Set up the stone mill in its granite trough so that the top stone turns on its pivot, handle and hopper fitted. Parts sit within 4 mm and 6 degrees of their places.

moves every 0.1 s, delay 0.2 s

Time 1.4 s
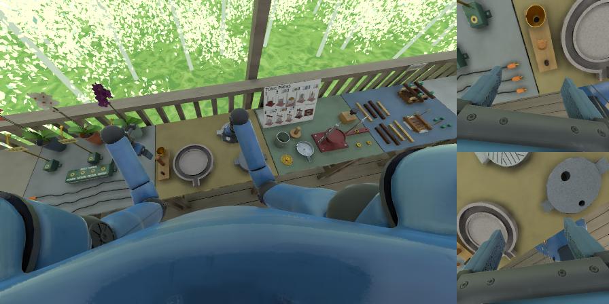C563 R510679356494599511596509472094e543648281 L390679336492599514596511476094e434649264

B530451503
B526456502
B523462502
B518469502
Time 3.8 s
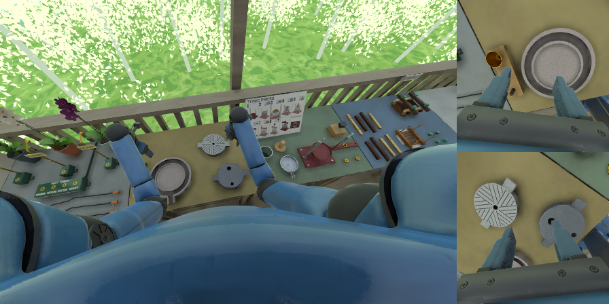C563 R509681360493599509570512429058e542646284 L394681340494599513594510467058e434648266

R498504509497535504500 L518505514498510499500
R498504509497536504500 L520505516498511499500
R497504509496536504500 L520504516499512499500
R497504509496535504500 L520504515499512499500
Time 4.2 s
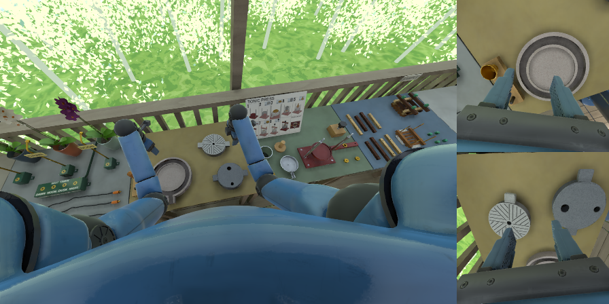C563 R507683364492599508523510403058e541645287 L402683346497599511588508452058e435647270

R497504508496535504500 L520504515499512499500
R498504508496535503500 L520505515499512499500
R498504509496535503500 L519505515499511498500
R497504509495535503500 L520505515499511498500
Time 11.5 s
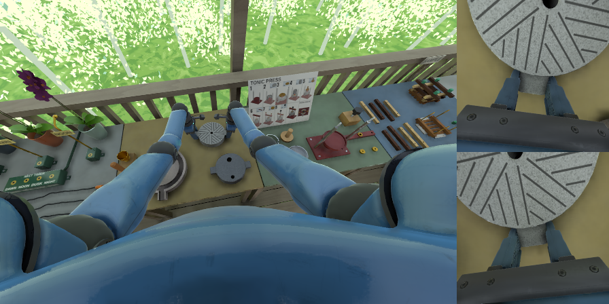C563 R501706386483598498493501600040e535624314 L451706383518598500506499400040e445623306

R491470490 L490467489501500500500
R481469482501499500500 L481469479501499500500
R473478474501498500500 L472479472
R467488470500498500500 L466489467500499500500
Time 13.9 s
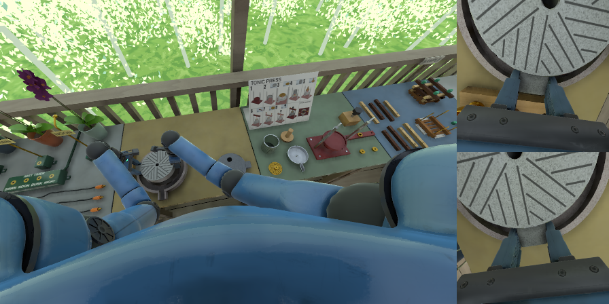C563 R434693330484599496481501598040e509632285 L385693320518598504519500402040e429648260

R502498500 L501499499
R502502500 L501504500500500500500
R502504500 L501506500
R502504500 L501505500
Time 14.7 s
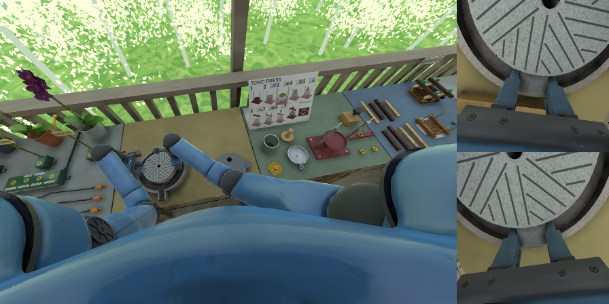C563 R434698330484599496481500598040e509632285 L386699320518598504519500402040e429649260

L500499500
hold
hold
R501501500500499500518 L501503500500500500518
hold
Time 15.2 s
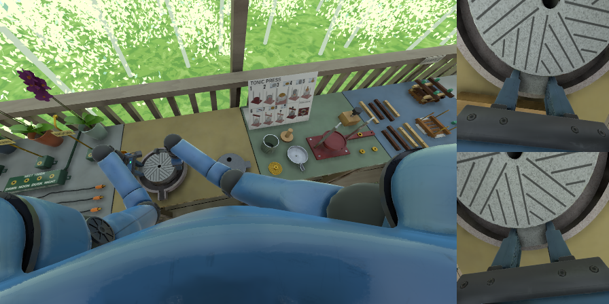C563 R434699331483599496481500598040e508632286 L385699321518598504519500402040e429649260

hold
hold
hold
hold
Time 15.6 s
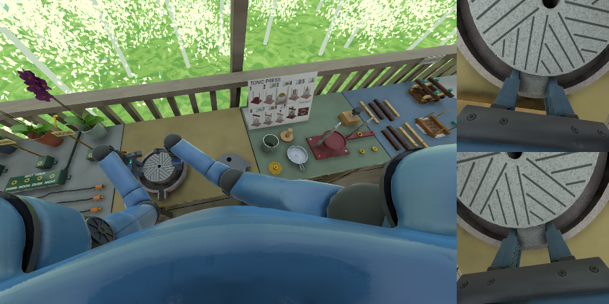C563 R433699331483599497481500598054e508632286 L385699321517598504519500402054e429648261

R501498499 L501496499
R501493499 L501490499
R503485500 L501483499500498500500
R506476500 L500476497500494501500
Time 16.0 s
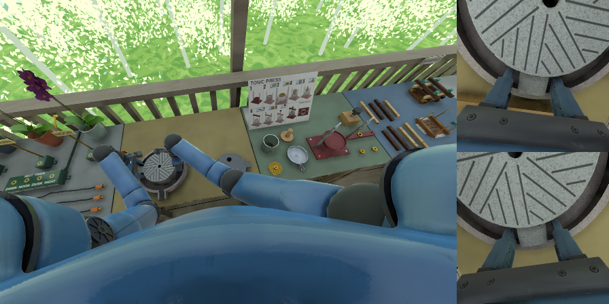C563 R434699331483599496480500598058e508632286 L385699321517598504519500402058e429649261

R517477500500500502500 L499478492500486503500
R533489500499500504500 L499488487501478504500
R545499500499500505500 L500496484502474504500
R549501500499500505500 L500498483503472504500
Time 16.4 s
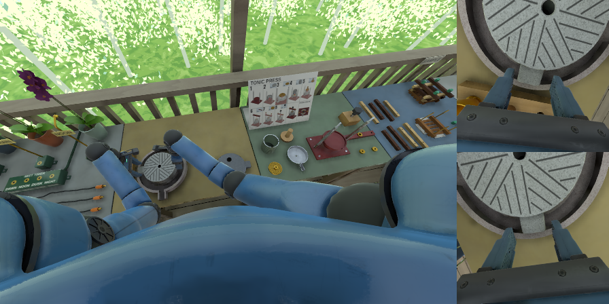C563 R439690331481598496480500598058e516638283 L385690319514599507534502406058e432650257

R549502500499500505500 L499498484504472503500
R548502501499500505500 L497498485505472503500
R547502501499500505500 L496498487505472502500
R547502500499500505500 L494498488506472502500
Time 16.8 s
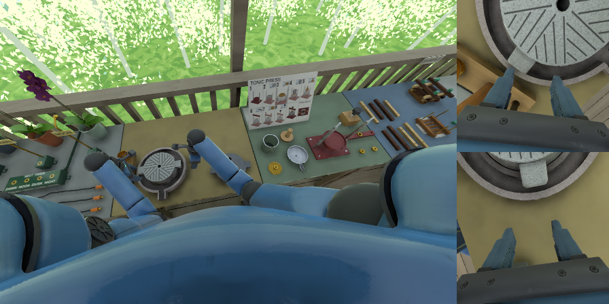C563 R460691331473596495480499598058e532647276 L384689312504599516569509428058e439652248

R547502500499500505500 L492498489506472501500
R548501501498501505500 L491498491507473500500
R547501501498500505500 L489498493508473500500
R547502500499500505500 L487498494509473499500
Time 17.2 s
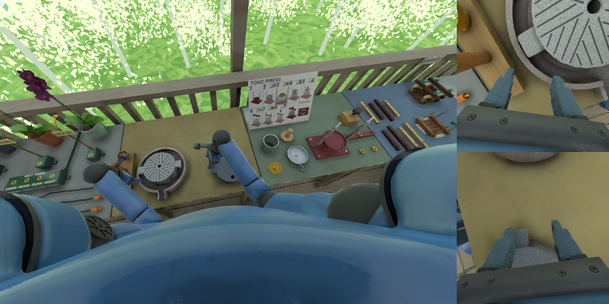C563 R481692332465594494480499598058e545651268 L381688306493597524592515465058e445653243

R547502500499500505500 L485497496510473499500
R547501500499500505500 L483497497510474498500
R547501501499500505500 L482498498511474497500
R547501501499500505500 L481498499511474497500
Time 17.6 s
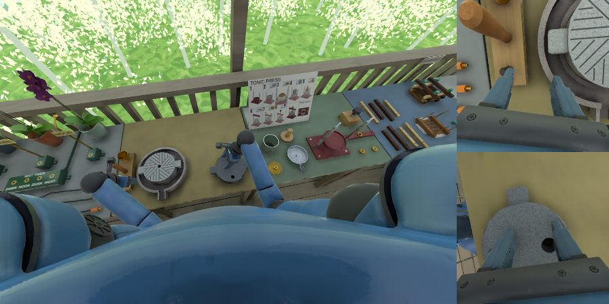C563 R502692332457590492481500598058e552653261 L375688304483593533599515507058e448653240

R544501501499500505500 L482497499511476497500
R539501501499500504500 L483497500511478497500
R531501500499500502500 L486498499509483497500
R520501500499500501500 L491499499506489498500
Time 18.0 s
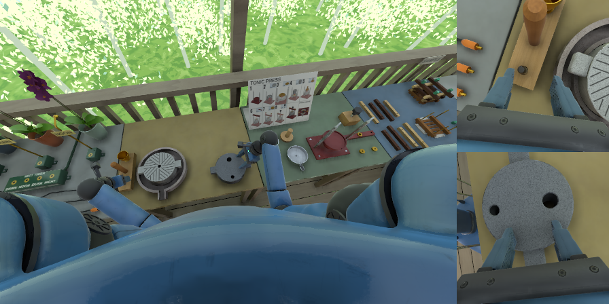C563 R522692332450586491481499598058e555653259 L367686304474588540589506545058e449653239

R510501500 L495499500504494499500
R504500500500500500500
hold
hold
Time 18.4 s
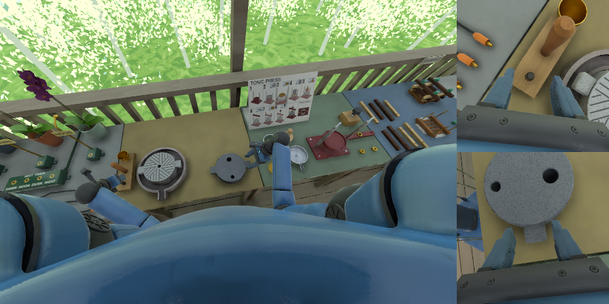C563 R530693332448585490481500598058e555653259 L364686303470585544582499558058e449653239

hold
hold
L501499500
hold
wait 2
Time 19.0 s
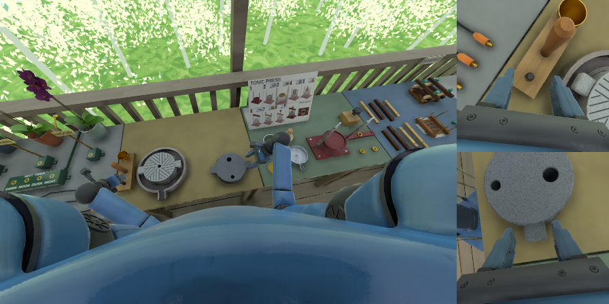C563 R530693332448585490481499598058e555653259 L364686304470585544582499558058e449653239

L498505502500500501478
L496511503
L494518506
L494522507
L495519507499500500500
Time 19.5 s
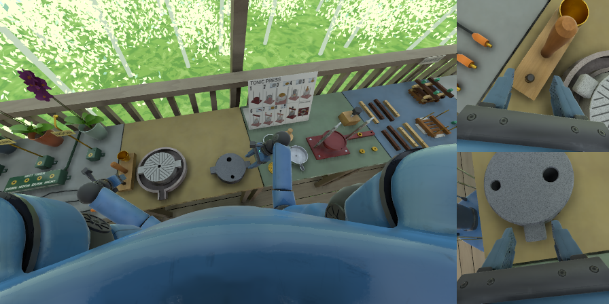C563 R530693332448585490481499598058e555653259 L363689305469585544582500558058e448653240

L496512505
R500500500 L498505502
L500501500
hold
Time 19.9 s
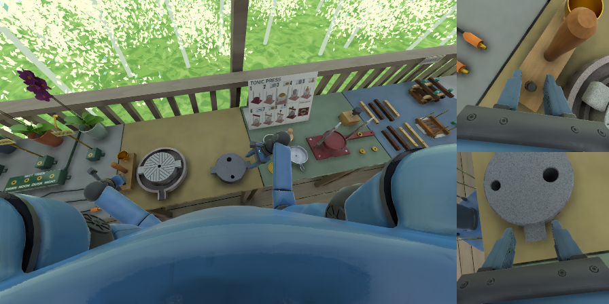C563 R530693332448585490481499598058e556653259 L361697307469585543582500558036e447653241

hold
L500500500500500500464
hold
hold
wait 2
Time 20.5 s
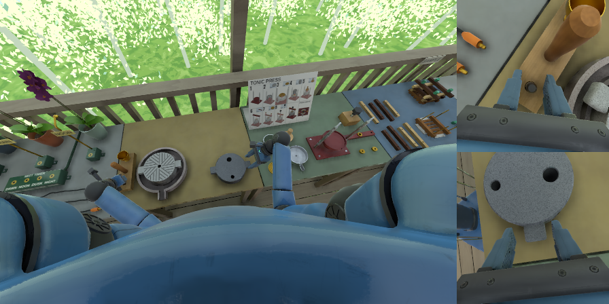C563 R530693332448585490481499598058e556653259 L361697307469585543582500558023e447653241

hold
L500496500
L500491500
L501483501
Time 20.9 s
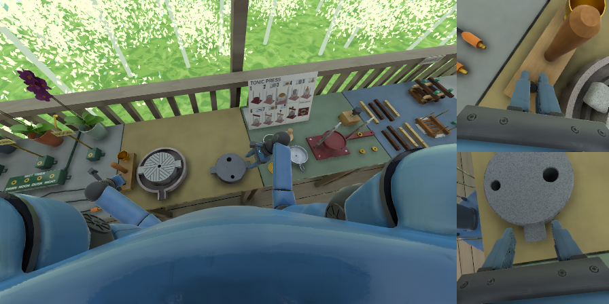C563 R530693332448585490481499598058e556653259 L361696307469585543582500558015e447653241

L503474501
L513471506500503500500
L529476513500508500500
L541482518499511500500
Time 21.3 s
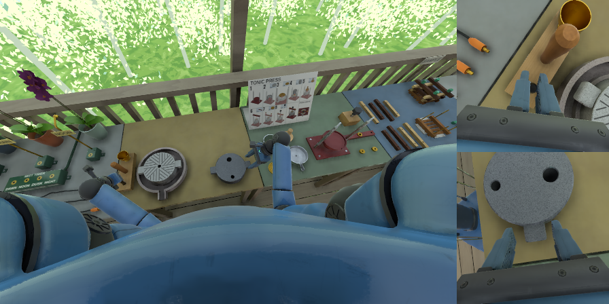C563 R530693332448585490481499598058e556653259 L363686308470585543583500556015e447653241

L545484520499512499500
L546484521500512499500
L546485521501512499500
L546485521501512499500
